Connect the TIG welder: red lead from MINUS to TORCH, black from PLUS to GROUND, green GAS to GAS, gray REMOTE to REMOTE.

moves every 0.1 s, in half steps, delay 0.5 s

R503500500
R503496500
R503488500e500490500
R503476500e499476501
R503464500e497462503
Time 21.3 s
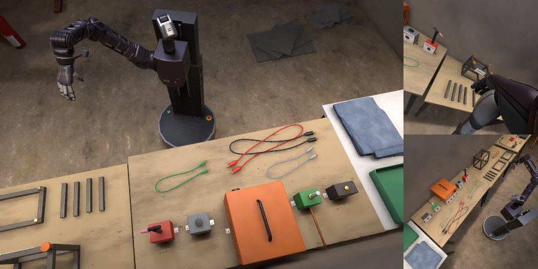C564 R358707408500600500481500402081t513490603i518589604m503590605r489590602l476588586e364698488

R503452500e499454501
R503442500e502450496
R503438500e505448493
R503440500e504448496
R503446500e501450499
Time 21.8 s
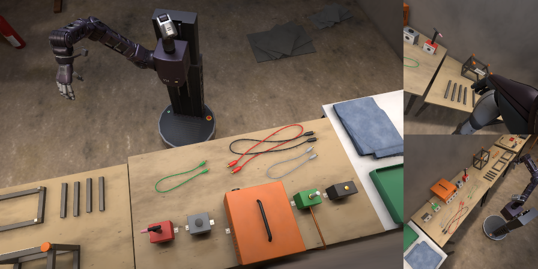C564 R358705408500600500481500402081t513490603i518589604m503590605r489590602l476588586e364696488

R503450500e499452501
R503450500e499450501
R503450500e499450501
R503450500e499450501
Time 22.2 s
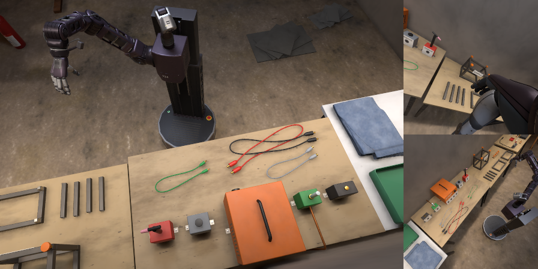C564 R358694408500600500481500402081t513490603i518589604m503590605r489590602l476588586e365685487

R503448500e499450501
R503448500e499450501
R503448500e500450500
R503450500e499452501
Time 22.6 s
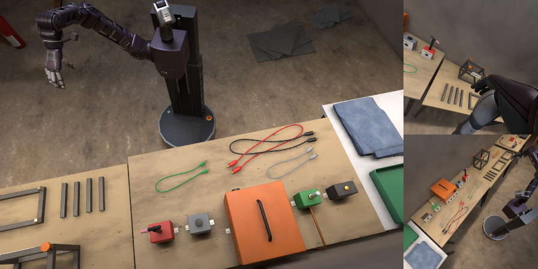C564 R358684408500600500481500402081t513490603i518589604m503590605r489590602l476588586e365675487

R503450500e499452501
R503450500e499452501
R503452500e497452503
R504452502e497452503
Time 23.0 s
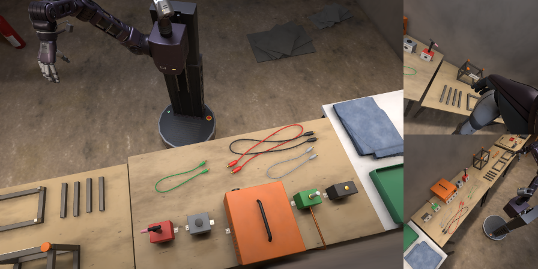C564 R358676408500600500481500402081t513490603i518589604m503590605r489590602l476588586e365668487

R504458502e494454505
R503464500e493458507
R503478500e494472505
hold
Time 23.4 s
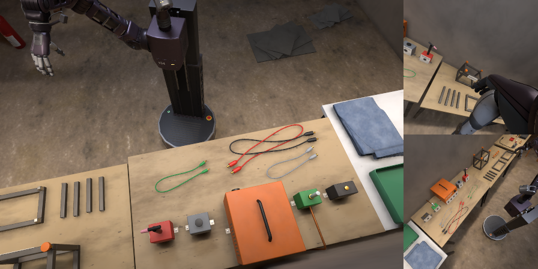C564 R358665408500600500481500402081t513490603i518589604m503590605r489590602l476588586e365656487

hold
R503498500
hold
hold
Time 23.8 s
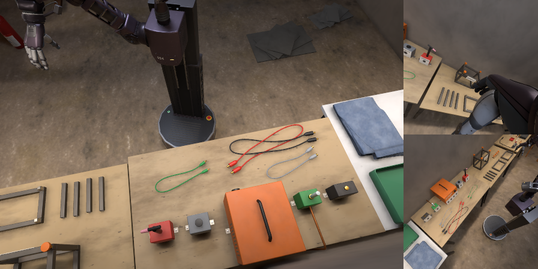C564 R358659408500600500481500402081t513490603i518589604m503590605r489590602l476588586e364650488

hold
Rr500496501
Ri501500500m501500500r500476499l501487505
Ri502500500r501449481l504461502
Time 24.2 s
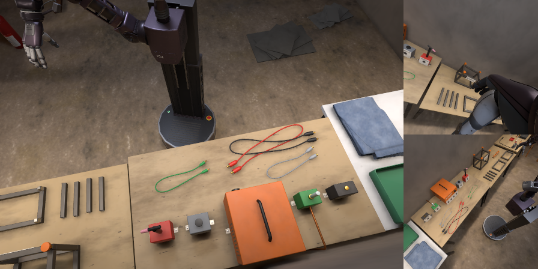C564 R358658408500600500481500402081t513490603i518589604m503590605r489590602l476588586e364649488

Rm502500500r502450459l506447481
Rr503471456l505460461
Rr502493471l503483465
hold
Rl500501494
Rr500500499 B500501500
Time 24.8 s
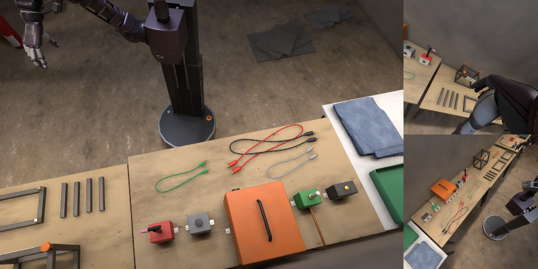C564 R358658408500600500481500402081t513490603i519589604m504590605r488550594l478561591e364649488

B500505501
Rl500500499 B501512503
B502520505
B503528506
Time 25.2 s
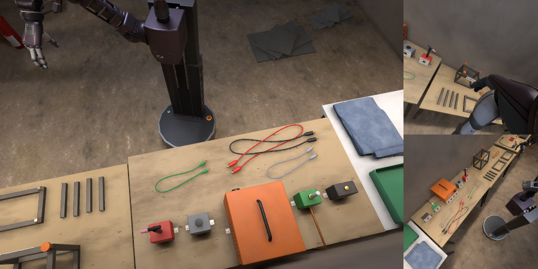C564 R358658408500600500481500402081t513489603i520589604m505590605r492534556l482532553e364649488

B503536507
B503543509
B504548510
B504553511
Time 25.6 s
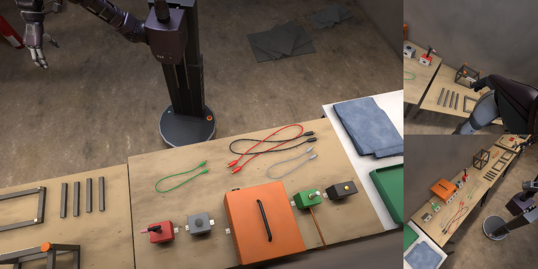C564 R360658407501600499481500402081t513489603i520589604m505590605r492534556l482533551e369648486

B505559512
B505563514
B505568515
B505571515
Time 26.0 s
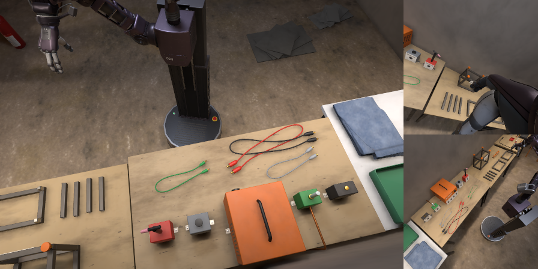C564 R379658400500600500484500401081t513489603i520589604m505590605r492534556l482533550e385648480

B505574516
B506576516
B506576517
B506576516
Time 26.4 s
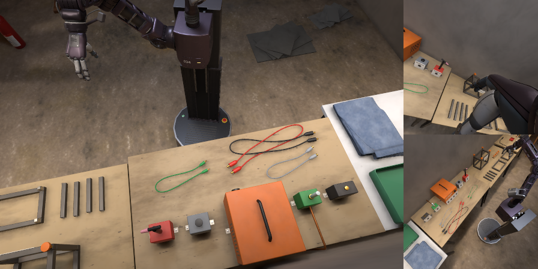C564 R402658393500600500487500401081t513489603i520589604m505590605r492534556l482533550e404648473

B505576516
B506575516
B506573516
B505570515
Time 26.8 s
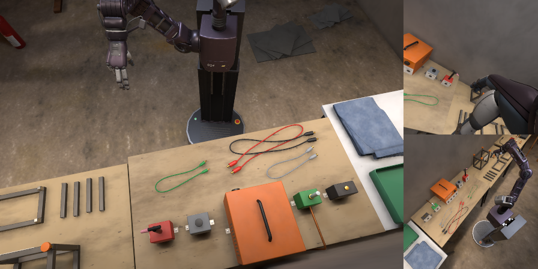C564 R437658383500600500491500400081t513489603i520589604m505590605r492534556l482533550e435648463

B505566514
B505562513
B505557512
B503550511
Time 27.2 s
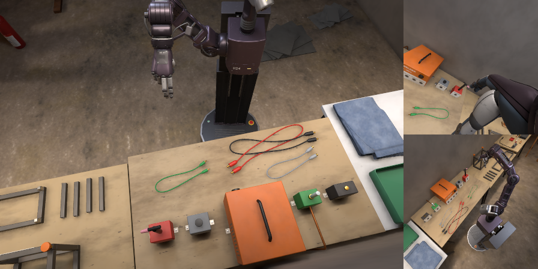C564 R477658374500600500496500400081t513489603i520589604m505590605r492534556l482533550e474649453

B503544510
B503538508
B503531506
B502524505
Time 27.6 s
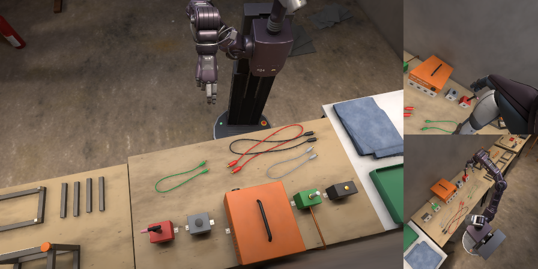C564 R505658369500600500500500400081t513489603i520589604m505590605r492534556l482533550e495649448

B501516504
B501508502
hold
hold
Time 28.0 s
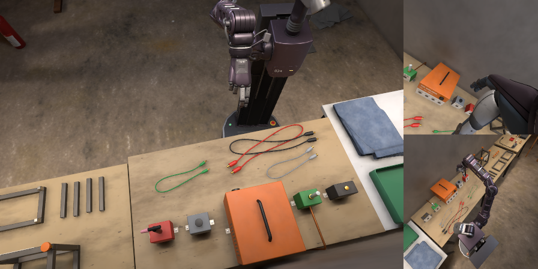C564 R529657365500600500503500400081t513489603i520589604m505590605r492534556l482533550e519649444

hold
hold
hold
R504498502
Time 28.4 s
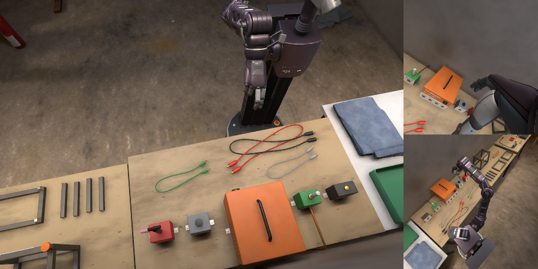C564 R537657364500600500504500400081t513489603i520589604m505590605r492534556l482533550e523649444

R496500501499500499500
R480502502492502494500
R463504501485502489500
R445506501475502484500e445526541
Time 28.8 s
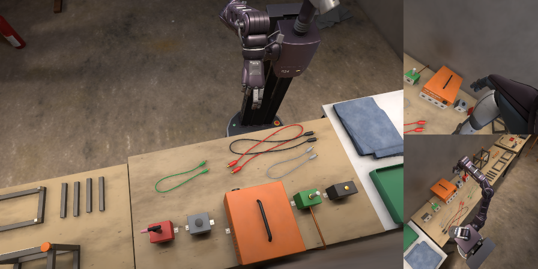C564 R535658364500600500504500400081t513489603i520589604m505590605r492534556l482533550e523649443

R432512502467502478500e432538553
R426520504461502471500e419554562
R430530503457500463500e409576563
R441538499451496458500e406596560
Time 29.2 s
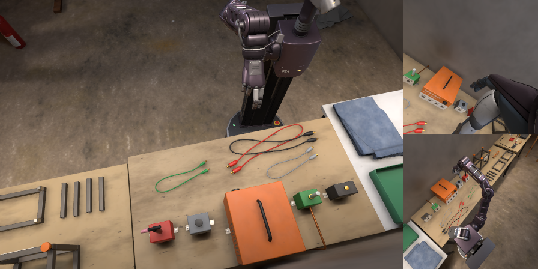C564 R534658364502600498504498400081t513489603i520589604m505590605r492534556l482533550e522649444

R463546495447492453500e408616550
R492546491443488449500e416634535
R525540492441482443500e428644516
R549556486452480443500
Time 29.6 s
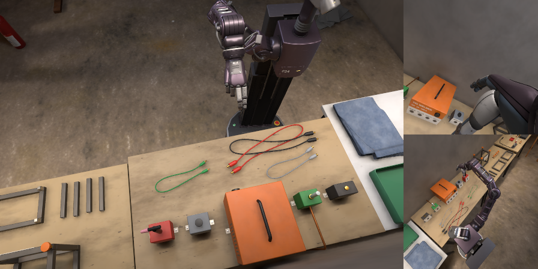C564 R521660364517595476500476403081t513489603i520589604m505590605r492534556l482533550e506659456

R557636465490480453500
R554748449537482467500e476654446
R549826459571484480500e489654451
R547832493579486486500e502648469
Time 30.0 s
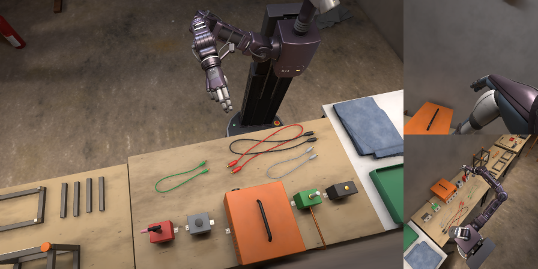C564 R516668362546572448492445417081t513489603i520589604m505590605r492534556l482533550e490682463

R552792529571488490500e511626488
R552738550560490495500e514602501
R545686556548490500500e514576509
R530628548532492503500e511550509
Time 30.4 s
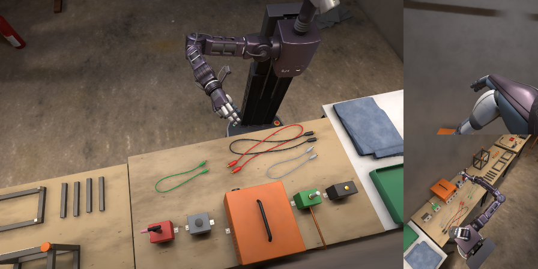C564 R526698356570555455486449415081t513489603i520589604m505590605r492534556l482533550e485710456

R517574531520494504500e507528507
R506530513
R503506503
hold
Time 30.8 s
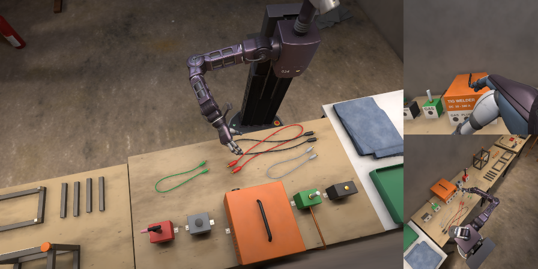C564 R534747360576563484491487401081t513489603i520589604m505590605r492534556l482533550e486727454

hold
hold
hold
hold
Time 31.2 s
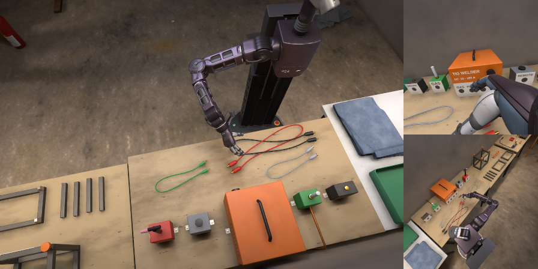C564 R538765367576565498495502400081t513489603i520589604m505590605r492534556l482533550e488734456

R503496500
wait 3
R504508496501498510500t500508501i500490501m500492500
R506516492499494523500t500512501i500485501m500488500
R509528486498488537500t500512501i500487501m500488500
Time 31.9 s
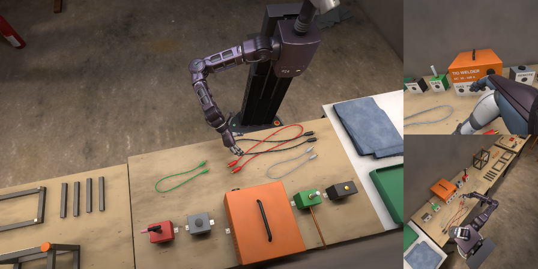C564 R538764367576565498495502400081t513489603i520589604m505590605r492534556l482533550e488734456

R511536485496482547500t500512500i500489500m500488500
R512542484493480555500t500512500i500489500m500488500
R512544484490478557500t500513500i500490500m500488500
R512546484487478557500t500508500i500497500
R512548484484478557500t501512499i500495499m500494499r500500499l501500499
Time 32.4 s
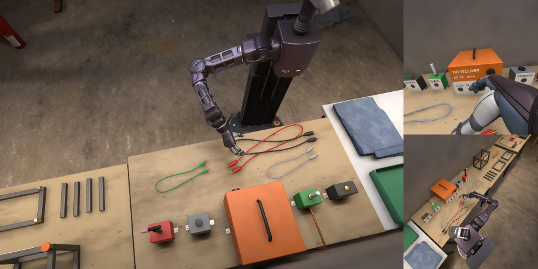C564 R538766366572570499496502400072t513496604i520580606m505583605r492534556l482533550e488734454

R512548484481476557500t500502500i500496500m500496500r499500500l501500500
R512548484480476555500t500501500i500498500m500498500
R511548485476476554500t501516496i499491499m500490498r500500499l500500499
R511548488474476552500t499500500i500499500m500499500r501500500l499500500
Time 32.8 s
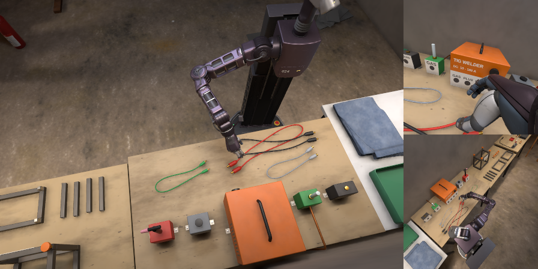C564 R539774364546589502508498400044t513511605i520566606m505568605r492534556l482533550e490738448

R510546491474474550500t501512497i500493498m500494498r500500499l500500499
R510544491476476545500t499492501i501503500m500504501r500500501l500500501
R507534493480482534500t500494501
R506526495484486525500
